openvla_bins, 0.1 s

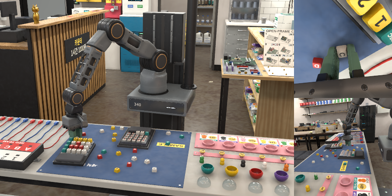R -318 173 1507, 0 95 31, -69 22 -69, 19. Base. Camera 651, 0 -95 -31

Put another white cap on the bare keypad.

128 128 128 128 128 128 38 128 128 128
